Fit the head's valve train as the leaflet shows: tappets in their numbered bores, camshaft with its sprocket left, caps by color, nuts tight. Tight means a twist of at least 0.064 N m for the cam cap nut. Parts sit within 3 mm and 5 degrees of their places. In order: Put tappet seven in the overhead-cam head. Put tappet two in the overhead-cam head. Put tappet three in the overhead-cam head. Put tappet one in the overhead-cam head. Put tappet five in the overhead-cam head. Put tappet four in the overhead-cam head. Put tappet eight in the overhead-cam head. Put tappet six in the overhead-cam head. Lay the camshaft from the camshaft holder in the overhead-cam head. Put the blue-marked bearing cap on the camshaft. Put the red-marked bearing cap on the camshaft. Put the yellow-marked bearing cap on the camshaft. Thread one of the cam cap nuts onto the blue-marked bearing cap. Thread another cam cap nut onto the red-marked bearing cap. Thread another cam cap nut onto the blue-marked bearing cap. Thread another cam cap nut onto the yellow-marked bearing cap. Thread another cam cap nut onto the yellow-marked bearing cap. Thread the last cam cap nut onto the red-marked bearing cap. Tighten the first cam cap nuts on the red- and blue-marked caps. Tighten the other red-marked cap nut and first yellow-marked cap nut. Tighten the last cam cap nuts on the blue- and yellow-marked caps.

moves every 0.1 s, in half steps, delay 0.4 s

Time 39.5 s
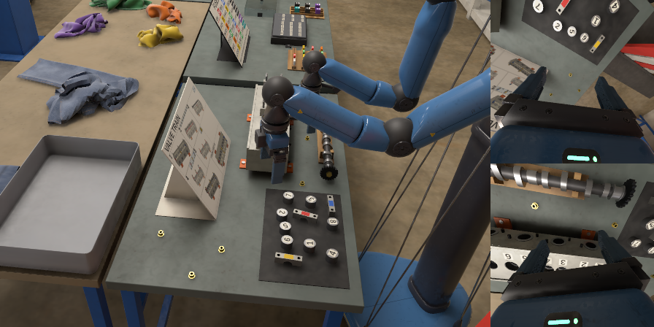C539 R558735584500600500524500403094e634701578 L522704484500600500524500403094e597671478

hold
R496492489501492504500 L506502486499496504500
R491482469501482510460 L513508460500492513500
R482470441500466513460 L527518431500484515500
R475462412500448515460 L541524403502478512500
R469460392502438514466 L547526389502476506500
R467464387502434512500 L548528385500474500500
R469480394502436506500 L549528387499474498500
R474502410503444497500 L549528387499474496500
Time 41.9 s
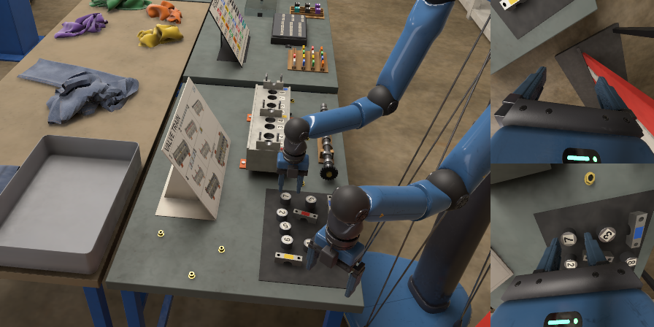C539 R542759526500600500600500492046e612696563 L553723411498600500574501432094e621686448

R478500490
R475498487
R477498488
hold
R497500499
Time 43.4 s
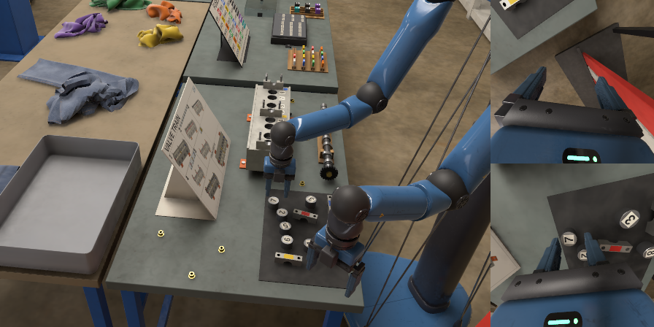C539 R531760520500600500600500492046e602691558 L553723411498600500574501432094e621686448

R502516499
R502532499
R500534500
R500526500
R501516502
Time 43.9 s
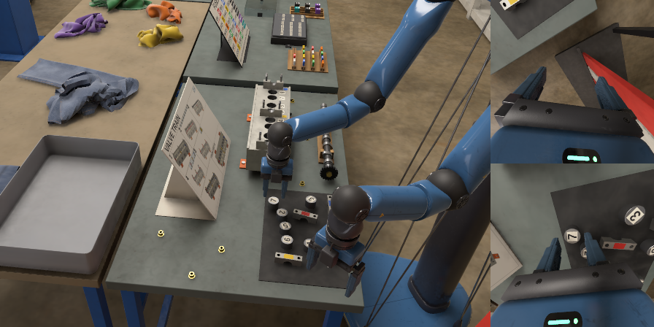C539 R530760519500600500600500492046e599689556 L554723411498600500574501432094e621686448

hold
R500498500
R500498500500500500481
hold
hold
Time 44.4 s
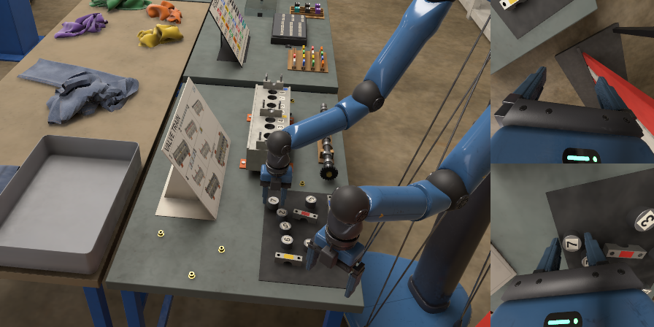C539 R530767519500600500600500492046e598689556 L553723411498600500574501432094e621686448

hold
hold
hold
hold
hold
R502474506500500500490
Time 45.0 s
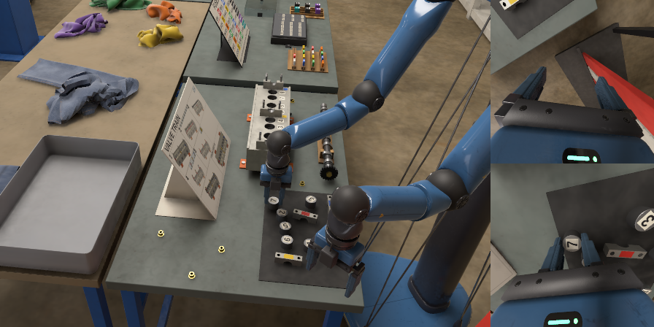C539 R530767519500600500600500492034e598689556 L553723411498600500574501432094e621686448

R500446515
R501420535
R503406556
R503400570
R502402575
R501402577500500500500
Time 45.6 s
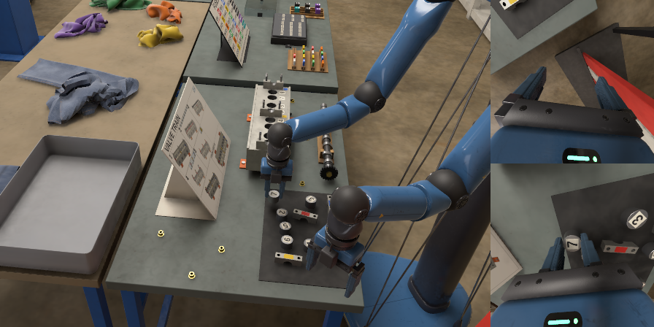C539 R530759521500600500600500492034e600690557 L553723411498600500574501432094e621686448

R498402576499500504500
R497412572497500516500
R495424566495500525500
R497448559498500521500
R499472557500500513500
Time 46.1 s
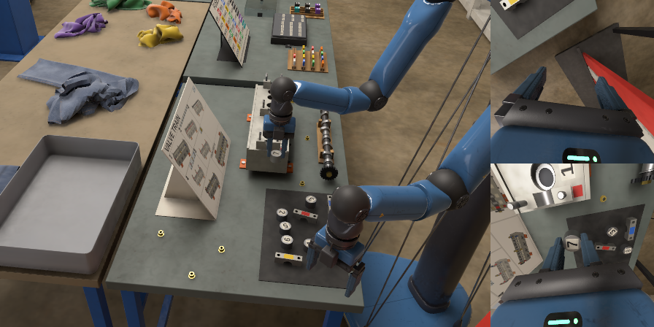C539 R530732541498600499600502492034e604693565 L553723411498600500574501432094e621686448

R498488576502500508500
R497496599506500505500
R501500617507502502500
R503500625506502500500
R504500627506500498500
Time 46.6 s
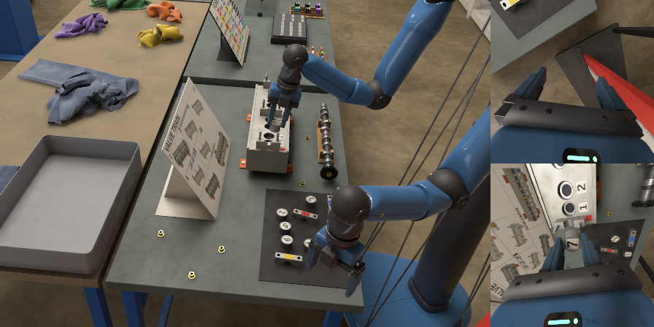C539 R530717558482598497598517492034e609696572 L554723411498600500574501432094e621686448

R503500625508500498500
R503500618508502498500
R504500608505502496500
R504506587504500492500
R504516572501500489500
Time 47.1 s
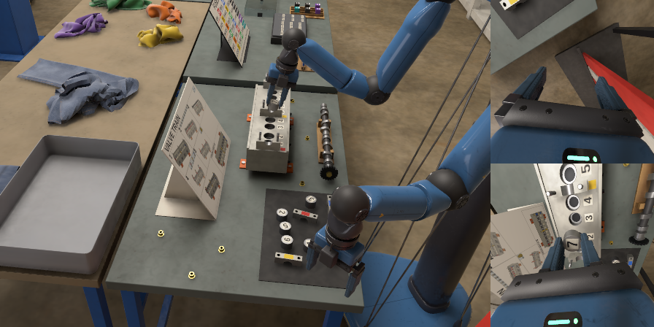C539 R530717591482598501598518492034e611697580 L553723411498600500574501432094e621686448

R506534580497500482500
R506546594493500477500
R506552599495500483500
R504552593498500492500
R504546568
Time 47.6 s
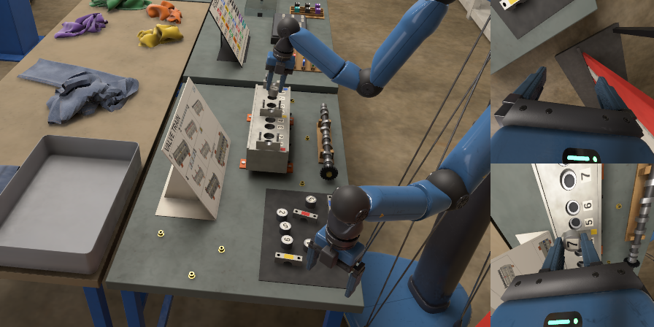C539 R531719614487599504599513492034e607695588 L553723411498600500574501432094e621686448

R502534539502500499500
R501518516
R501504502
hold
hold
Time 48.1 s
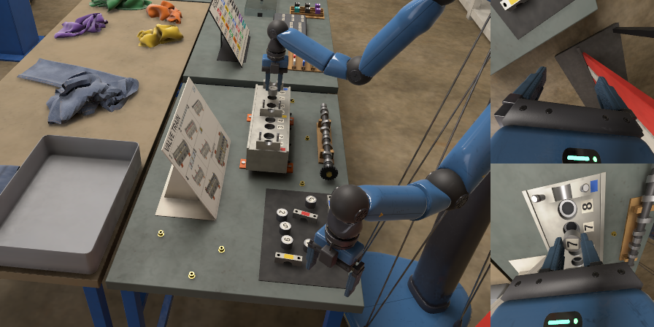C539 R532734639500600499600500492034e600690600 L553723411498600499574501432094e621686448

R500506500
R501512502
R500516500
R500518500
R500522500
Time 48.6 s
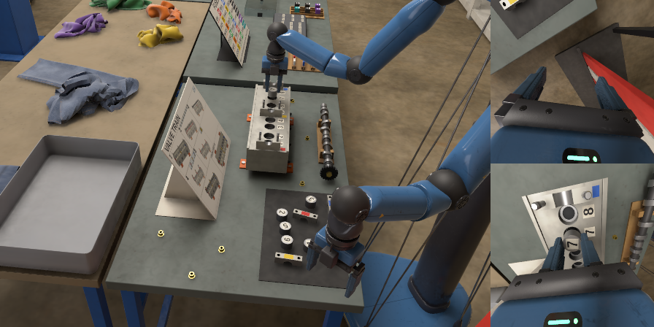C539 R532735640500600500600500492034e600689600 L553723411498600500574501432094e621686448

R500524500
R500514500
hold
hold
R500500500500500500514
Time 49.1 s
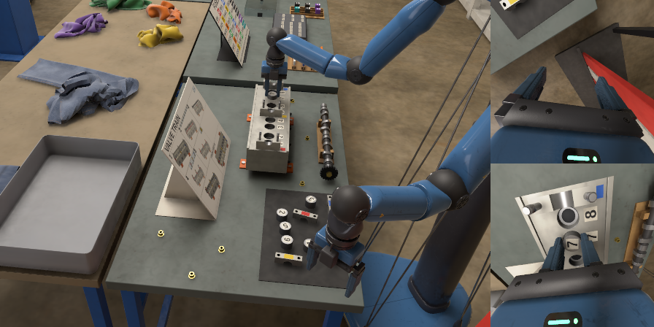C539 R532741640500600500600500492034e600689600 L553723411498600500574501432094e621686448

R500500500500500500512
hold
hold
hold
hold
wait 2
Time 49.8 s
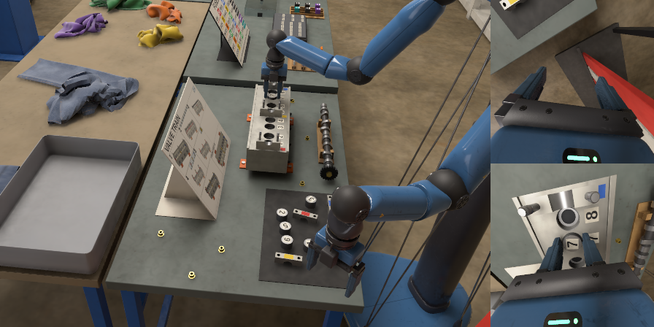C539 R532742640500600500600500492039e601690600 L553723411498600500574501432094e621686448

R502478485500502500500
R501454468500504500500
R502438439500506500500
R502432411501510502500
R502434399503512510500
R498442400505512517500
R499460410503510516500
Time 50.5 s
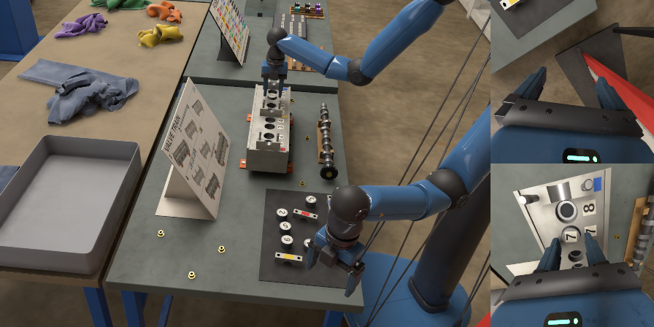C539 R532739638500600500600500491046e601690598 L553723411498600499574501432094e621686448

R500480420500508513500
R501492408496510508500
R500498387494512506500
R501498376493514504500
R502498372492514502500
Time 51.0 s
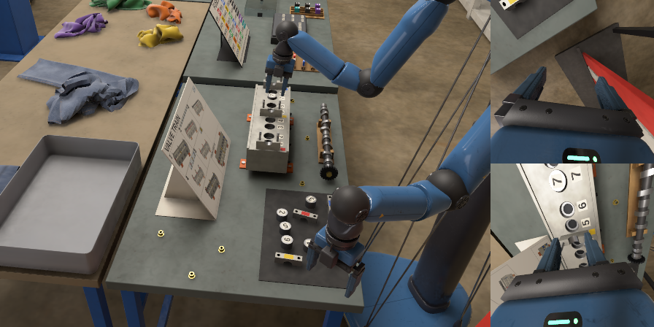C539 R532722614491600504598509482046e608695587 L553723410498600500574501432094e621686448

R504500371492514500500
R505504373491512499500
R505514373492512494500
R506524377495514489500
R507540381498514482500
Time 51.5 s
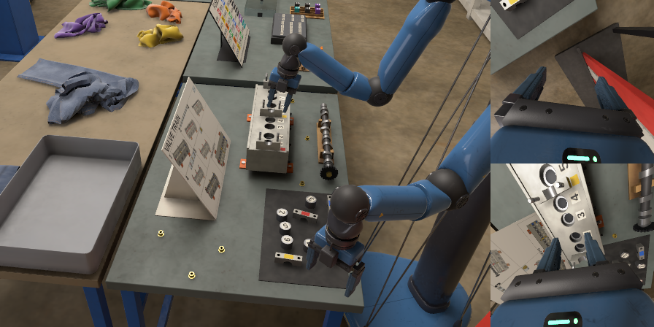C539 R532720582485599501594515469046e613697578 L553723411498600499574501432094e621686448

R509554386503512476500
R506564391501512483500
R503572396500512494500
R504576398500512500500
R503576401499510503500
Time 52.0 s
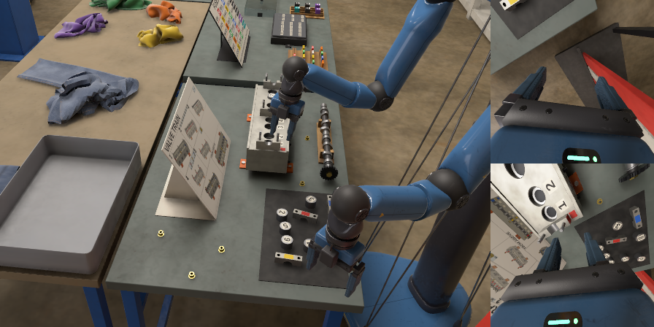C539 R534726548493600499590506457046e610696569 L553723411498600499574501432094e621686448

R503574407498510501500
R502570420498510501500
R501560443
R499546469498504501500
R498524488498502501500
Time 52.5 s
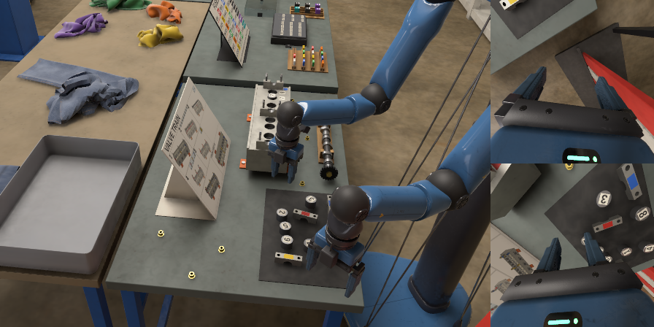C539 R535745519500600501585500447046e604692558 L553723411498600499574501432094e621686448

R501506497
hold
R500500500
hold
hold
